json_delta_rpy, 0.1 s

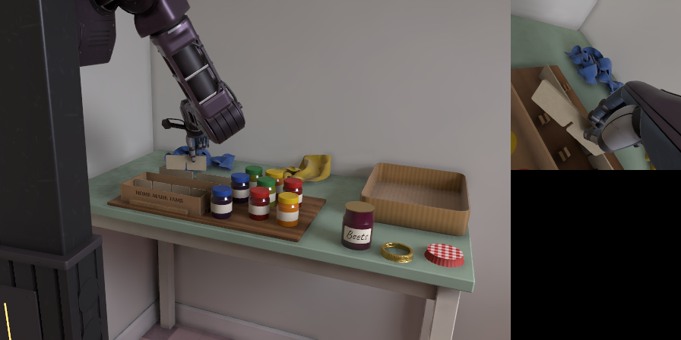R 515 -78 914, 7 2 -100, 95 29 8, 0, tips 13 34 103, 19 44 106, 4 43 104, -8 32 50, -18 33 47. Base. Camera -751 -594 1315, 92 24 -30, 26 -97 3

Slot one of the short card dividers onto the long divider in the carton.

{"arm": {"position": {"x": -5.5, "y": 8.0, "z": 7.5}, "rotation": {"roll": 0.0, "pitch": -0.1, "yaw": 7.5}}}
